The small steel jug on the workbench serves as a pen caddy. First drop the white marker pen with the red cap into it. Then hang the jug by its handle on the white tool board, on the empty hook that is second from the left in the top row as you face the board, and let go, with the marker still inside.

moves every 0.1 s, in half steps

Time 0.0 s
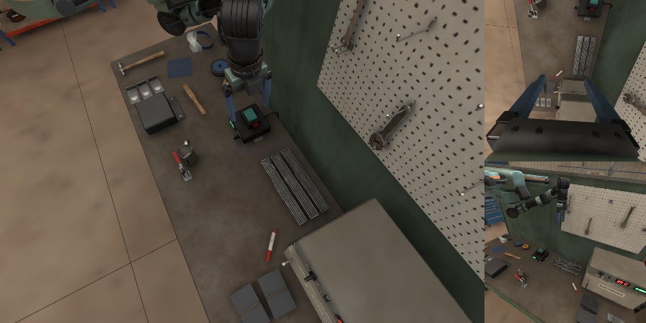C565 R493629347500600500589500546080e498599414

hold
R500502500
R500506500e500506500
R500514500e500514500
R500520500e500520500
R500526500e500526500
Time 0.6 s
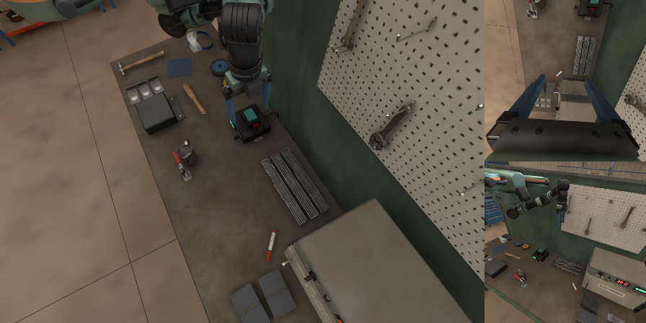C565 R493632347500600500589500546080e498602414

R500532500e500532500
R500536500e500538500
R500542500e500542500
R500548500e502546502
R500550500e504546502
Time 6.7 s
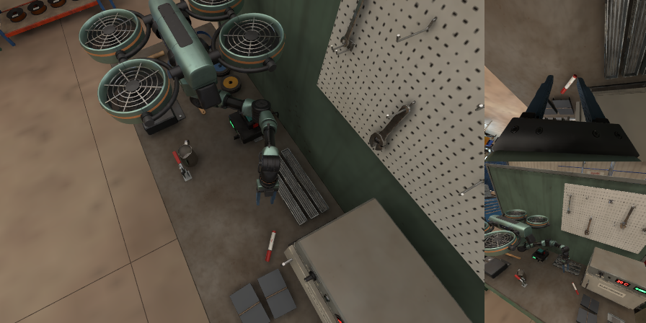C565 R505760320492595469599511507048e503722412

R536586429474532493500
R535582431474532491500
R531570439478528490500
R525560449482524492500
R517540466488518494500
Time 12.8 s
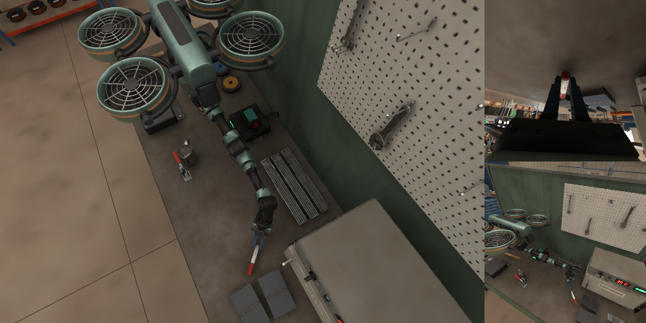C565 R495791281481581444595500468015e476749385

R500470500e500470500
R500462500e500464500
R500456500e500460500
R500452500e500458500
R500452500e500458500
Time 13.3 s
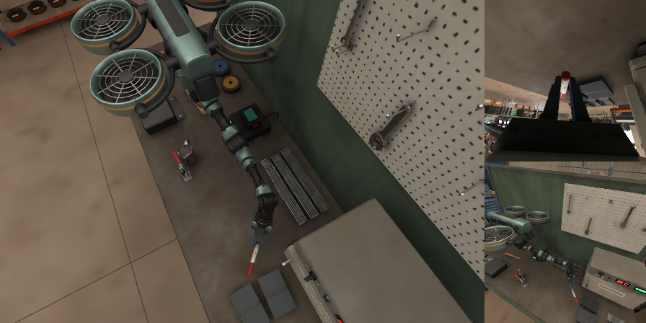C565 R495780281481581444595500468015e476739385

R500458500e500460500
R500462500e500460500
R500462500e500460500
R500462500e500460500
R500460500e500460500
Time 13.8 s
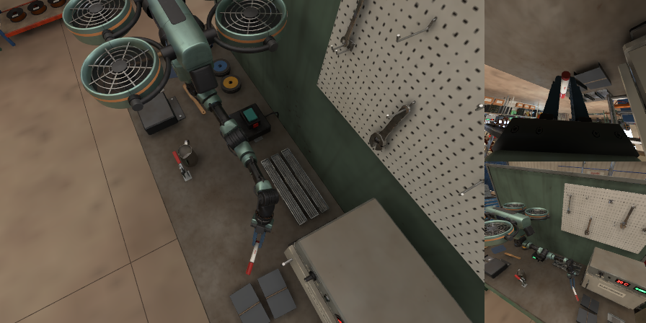C565 R494769281481581444595500468015e476728385

R500458500e500460500
R500458500e500460500
R500460500e500460500
R500460500e500460500
R500460500e500460500
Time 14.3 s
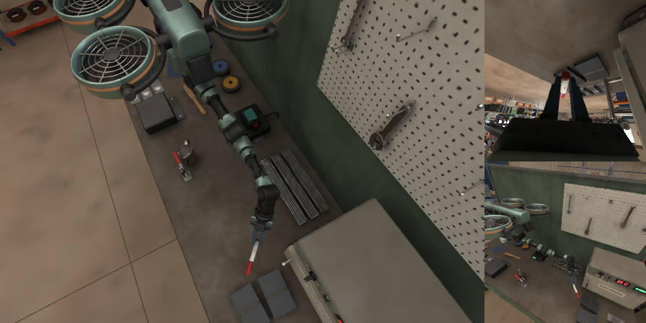C565 R494757281481581444595500468015e476717385

R500462500e500460500
R500460500e500460500
R500460500e500460500
R500460500e500460500
R500462500e500460500
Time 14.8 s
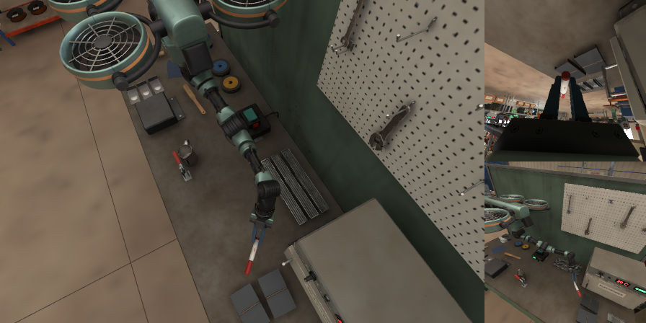C565 R494746281481581444595500468015e476705385

R500458500e502460500
R500462500e502462500
R500462500e500462500
R500460500e500460500
R498460500e500460500
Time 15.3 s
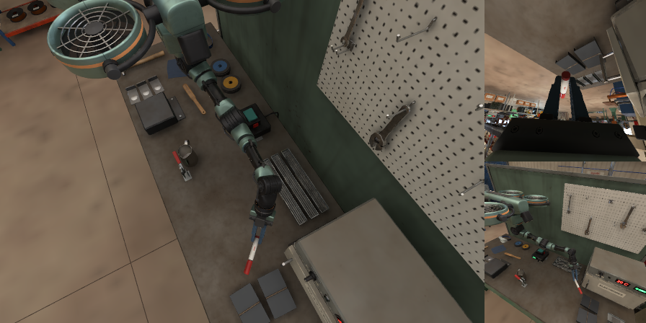C565 R494735281481581444595500468015e476694385

R500458500e500460500
R500460500e500460500
R500458500e500460500
R500462500e500462500
R500464500e500462500
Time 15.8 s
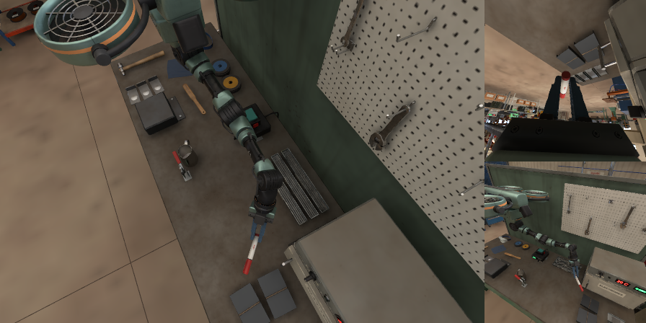C565 R494724281481581444595500468015e476683385

R500462500e500460500
R500458500e500458500
R500458500e500458500
R500458500e500460500
R500462500e500462500
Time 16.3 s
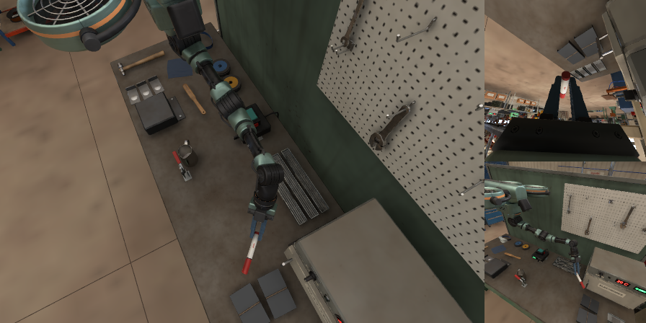C565 R494712281481581444595500468015e476672385

R500460500e500462500
R500462500e500462500
R500462500e500462500
R500462500e500462500
R500462500e500462500
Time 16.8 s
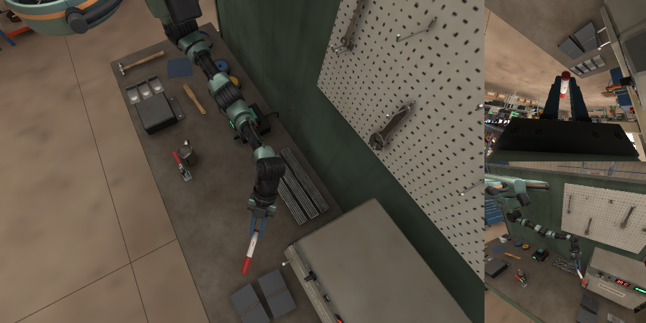C565 R494702281481581444595500468015e476661385

R500466500e500462500
R500472500e498464500
R500478500e498472500
R500484500e500482500
R500490500e502490500
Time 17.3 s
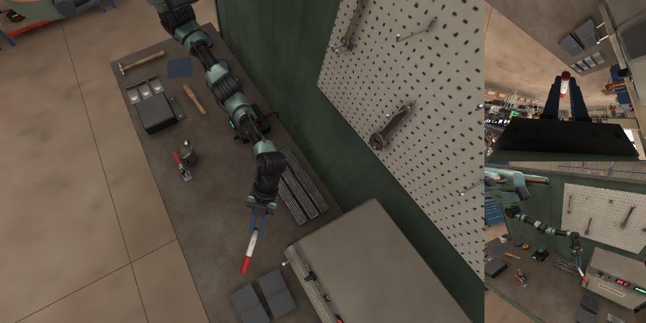C565 R494695281481581444595500468015e476653385

hold
hold
hold
R500492500e500494500
R500480500e500480500
R500464500e500466500
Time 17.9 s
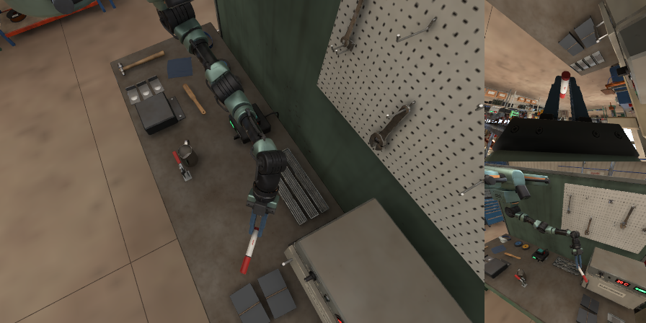C565 R494692281481581444595500468015e476650385

R500452502e500460500
R500448502e500456500
R498454500e500454500
R500456498e500454500
R502458500e500456500
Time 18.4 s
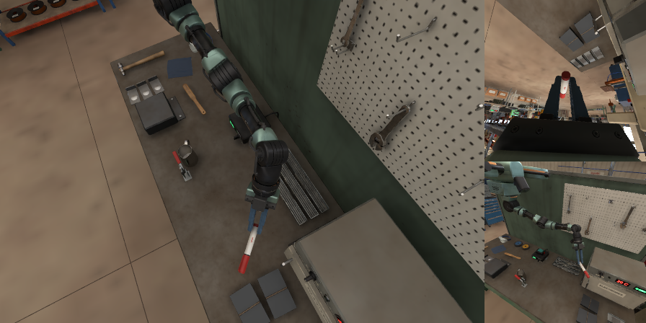C565 R494679281481581444595500468015e476638385

R500466500e500460500
R498482500e498474500
hold
R500500500
hold
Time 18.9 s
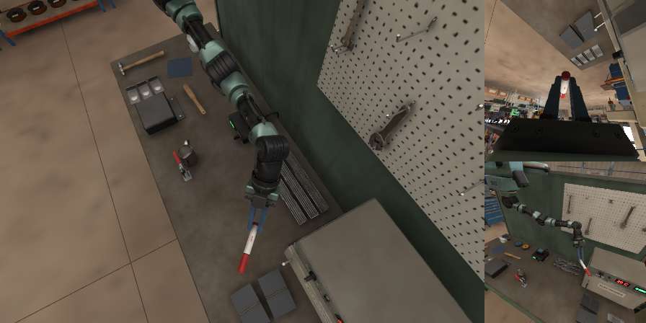C565 R494674281481581444595500468015e476632385

hold
R500498502
R496504510
R492514520500502498500
R487526540498502494500
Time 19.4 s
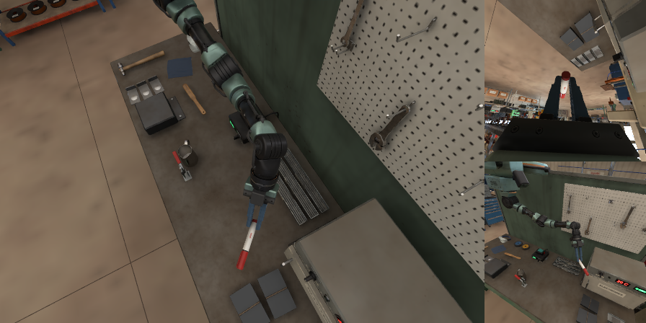C565 R493676284482581444595498468015e476637388

R479538558498502490500
R471544569496506480500
R466544573493508472500
R460548577491512462500
R454552581491516448500
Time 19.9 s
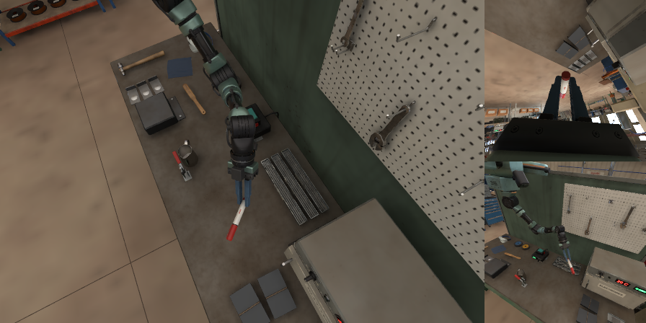C565 R485690305499579439588471462015e471665409

R450552583493520438500
R448548581497524434500
R448544577501526432500
R448540573503526432500
R447536569507530434500
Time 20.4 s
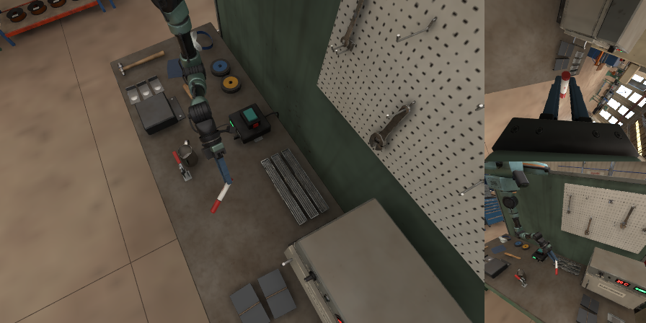C565 R471702327530567432544427447015e438684437

R447536567511532436500e364492591
R445538569513534438500e390478594
R443538569517536440500
R441536567519538442500
R439538563519540446500
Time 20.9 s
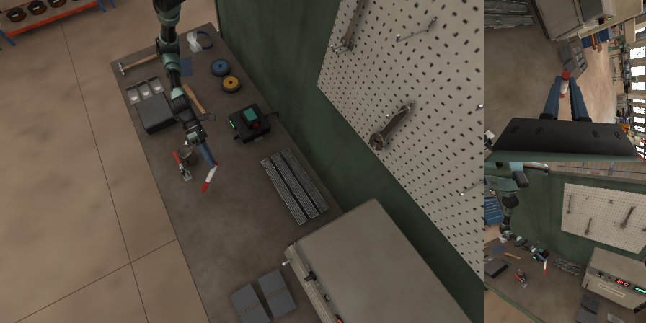C565 R456712347541554427478428434015e410678463

R437536561521544450500
R437536561523546451500
R437534561521550456500
R435534561519552460500
R435534559519556462500
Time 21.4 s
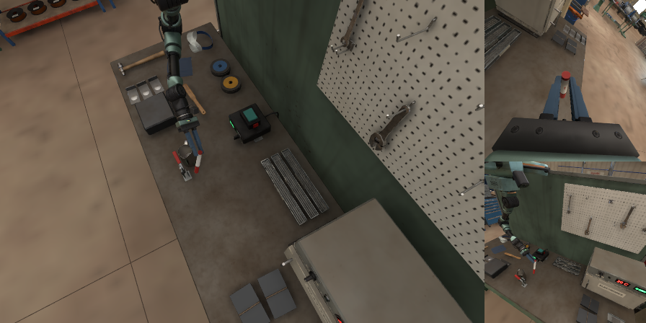C565 R438722364528552420423463449015e414668486

R435534559519558466500e569474561
R433532559515560470500e585476552
R431532559511562472500
R431530559509566476500
R433528559508568480500
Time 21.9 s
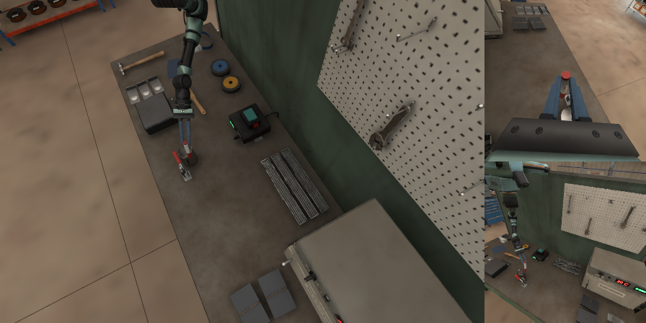C565 R420730382494558419400492502015e440662498

R439524555502562486500
R445522549500554490500
R459516537500540492500
R473508525498526496500
R484504512498516498500
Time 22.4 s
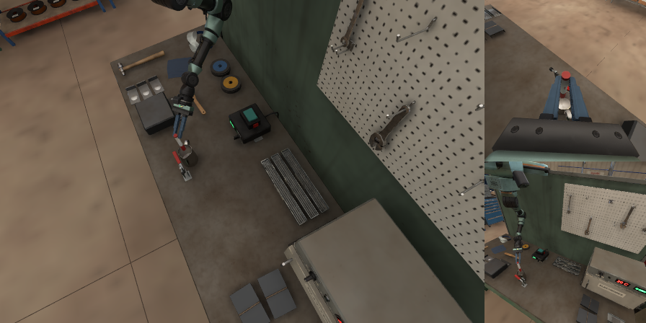C565 R409735392467559426409500541015e464658494

hold
hold
R500500500
hold
hold
R500508500
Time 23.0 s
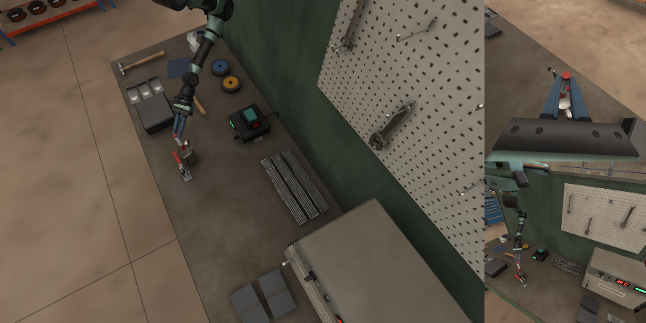C565 R408735393466559426409501542015e466658493

R500520500
R498536500
R498554502502498500500
R498572502
R498582502
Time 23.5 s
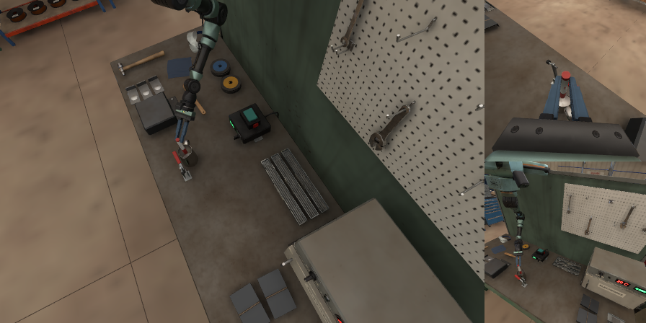C565 R408747393467559426409500541015e458663492

R498578502
R500568502
R500552500502500500500
R500536500
R500522502
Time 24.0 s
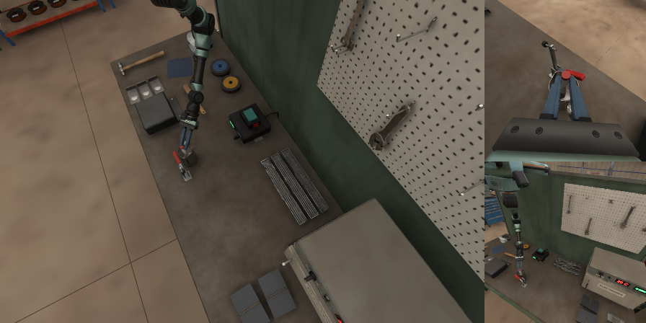C565 R408764393467559427409500541015e446670487

R500510500
R500504500
hold
hold
R500500500500500500524
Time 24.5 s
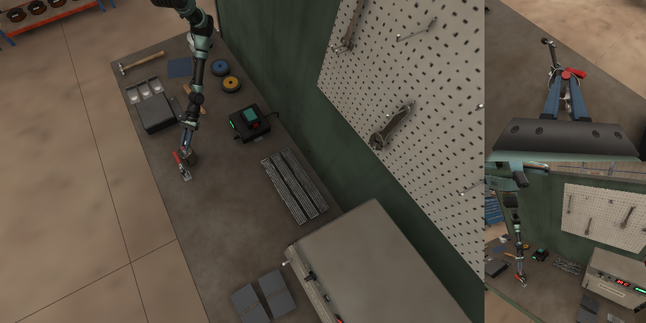C565 R408765393467560427409500541015e445671487

hold
hold
hold
R502500502500500500540
R504494508
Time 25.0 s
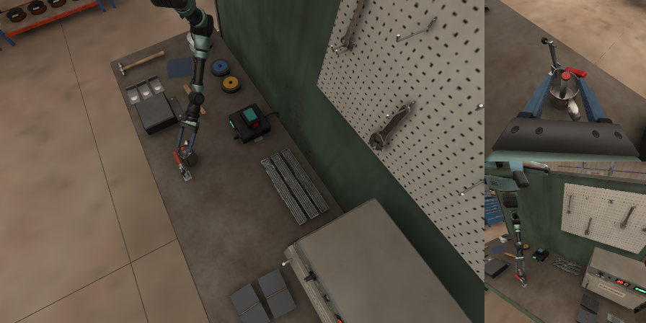C565 R408765393467560427409500541061e445671487

R506488514
R513478528
R519470540500504500500
R523478538500518500500
R523492524502534500500
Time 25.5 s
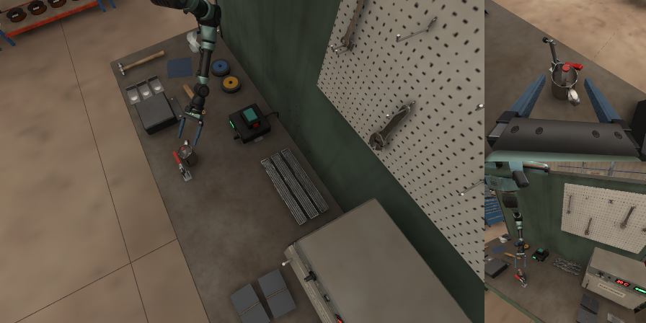C565 R413760401460560431413500550079e453665492

R518510502504542498500
R512522486504542498500e610506408
R504520486502532498500e572506420
R500514492502518498500
R500506496500508498500
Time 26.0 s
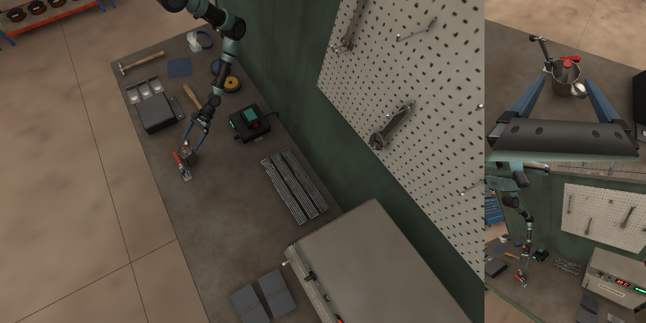C565 R415764399443563446431500572079e477665473

hold
R500500500500500500500
hold
hold
R496504498
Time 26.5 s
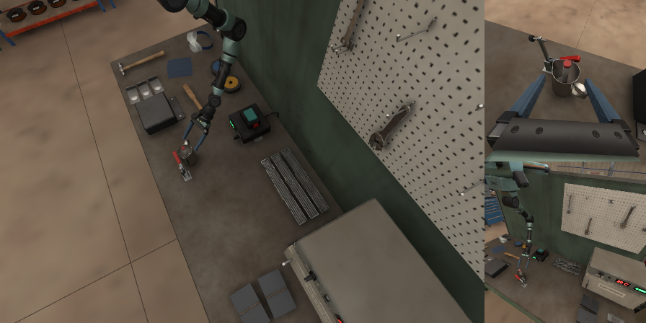C565 R415764399443563446431500573079e477665472

R492510494500498500500
R486516488
R482522484502498498500
R478526480
R480526478
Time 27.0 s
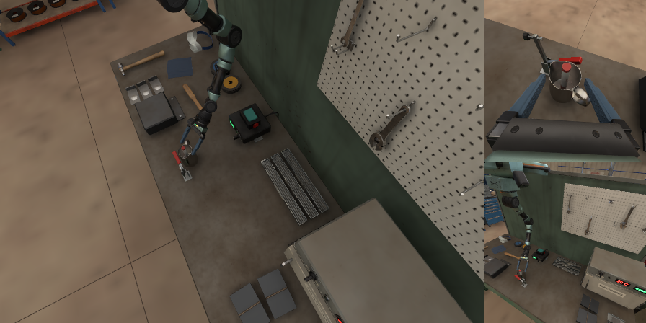C565 R410770395444563446430500572079e473670469

R482522478
R484520482
R488516488
R492510494
R496504496
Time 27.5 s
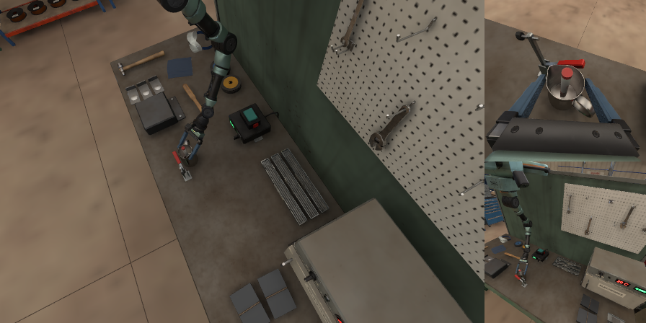C565 R406774391445563446430500572079e468674465

hold
hold
R500498500500500500460
R500500500500500500460
R500500502500500500460
R500500500500500500490
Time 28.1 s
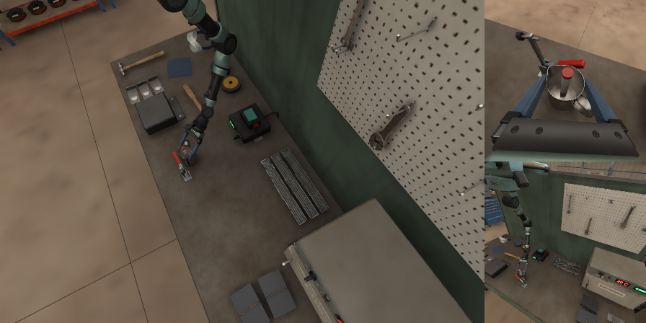C565 R406774391445563446430500572073e468674465

R500500500500500500490
R500500500500500500490
hold
hold
hold
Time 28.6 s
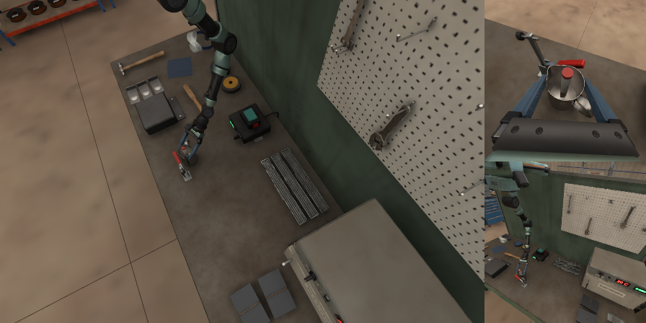C565 R406774391445563446430500572073e468674465

hold
R506490500
R514476500
R528456497
R544438491500498502500
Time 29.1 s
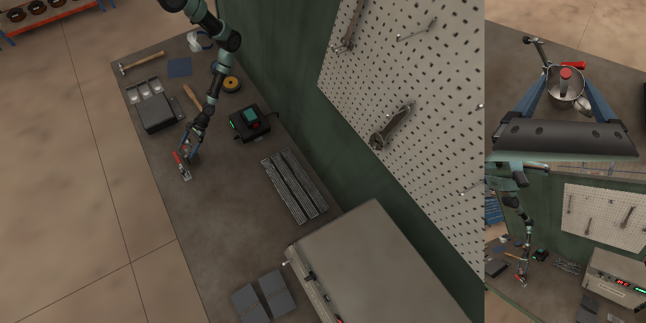C565 R410769391445564446430500572073e474671465

R565434465498490502500
R583440438498478500500
R592452422500464500500
R594458416500450502500
R598456418498438500500
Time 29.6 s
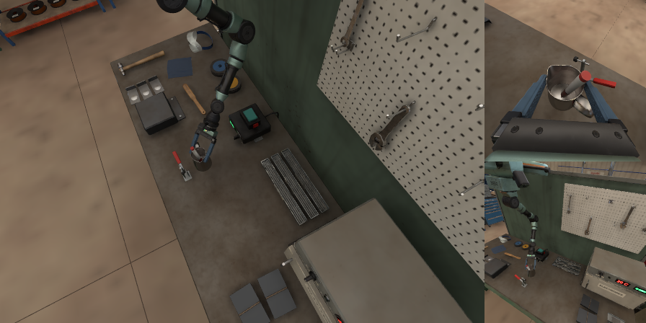C565 R432754374461563434414499551073e486662464

R600450424498430500500e471512529
R599442436500428500500e463520529
R597438450500428500500e458524523
R595430460500428500500
R593420468498426500500
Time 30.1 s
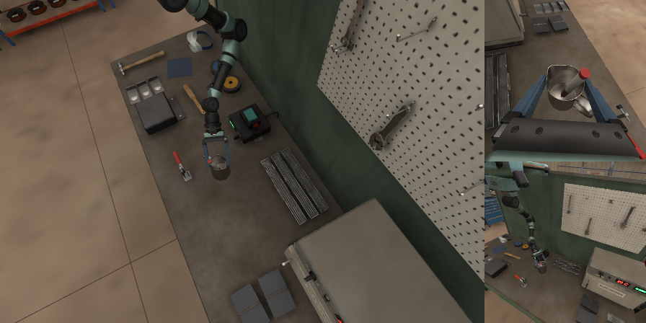C565 R459737357512564424401500485073e477667469

R592414478498426500500
R592408484500428500500
R590402492500430500500
R586400498498430500500
R582396504498430504500
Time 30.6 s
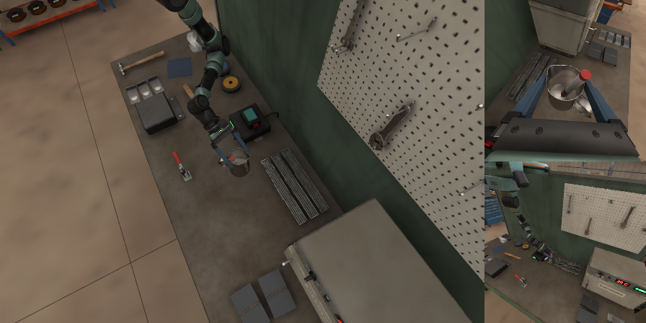C565 R484712353557564449434499425073e459679459

R576396508496434508500
R562410509494444508500
R550424511494454508500
R546430511492458508500e395478372
R548424511488454510500
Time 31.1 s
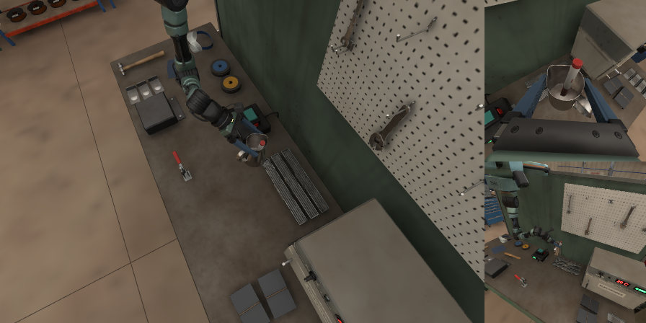C565 R501688355569569479481490402073e429682427

R548418511486452512500
R556404513482450512500
R560396513478446512500
R562392515474444511500e527392377
R562390515470444509500e542390399
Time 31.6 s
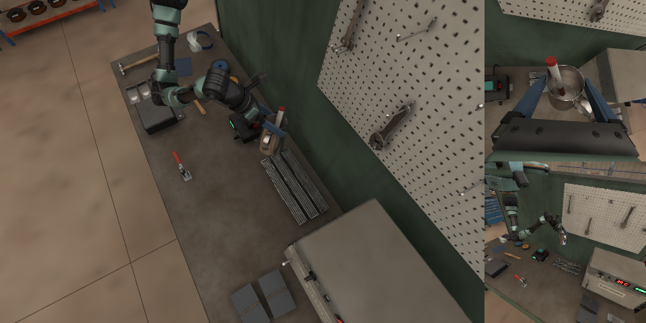C565 R517662359563577501533474409073e423658388

R560390515468444507500e554392421
R560392515468444503500e561394439
R560392513466446499500e563396455
R562390513464446497500
R562390513464446493500
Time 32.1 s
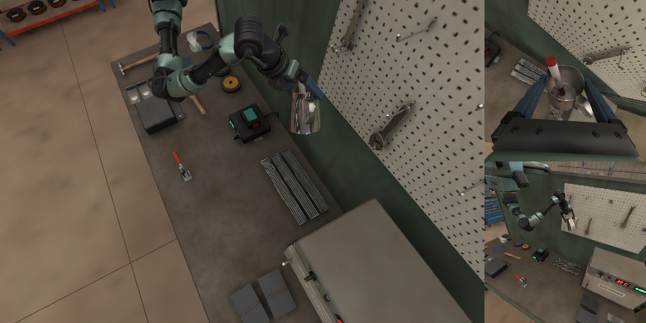C565 R534632362558581509573453451073e441628372

R562392511466446489500
R558402509470450487500
R550416507476456487500
R538438503482468490500
R524460501488480492500
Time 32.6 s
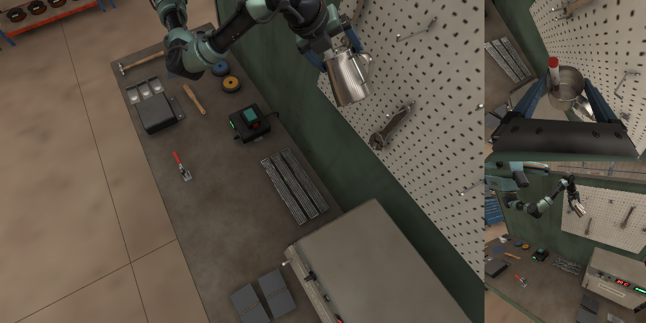C565 R549607364560579514580440499073e457607372

R512480502492490494500
hold
hold
hold
hold
R502494502
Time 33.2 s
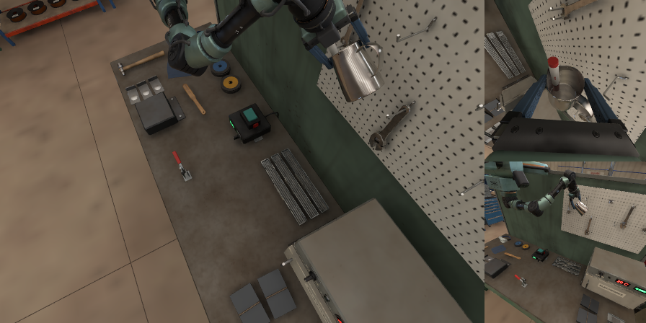C565 R550605365561578514578438505073e458606373

R506488506500502500500
R512480512500506500500e508480504
R518476518500508498500e506478504
R527478523498508498500
R533482523496506498500
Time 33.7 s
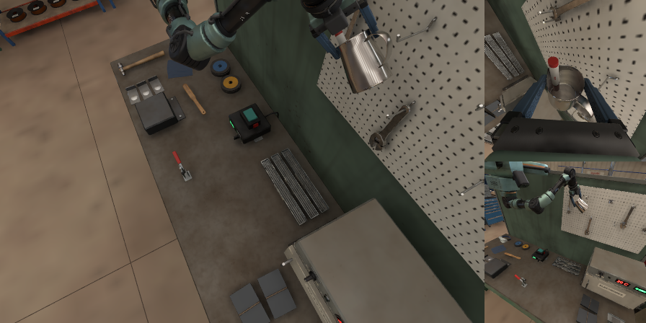C565 R555600368562578511578438501073e461601374

R534490519496504496500
R532498517
R530502515498500498500
R528502513496500496500
R526506511494500496500
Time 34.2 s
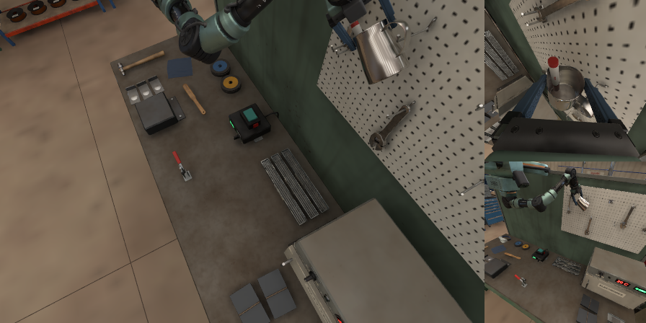C565 R564600373564577508577436501073e467600376

R522512506494500496500
R516516500494500496500
R510520496494500496500
R508520492494500496500
R506520492494500496500
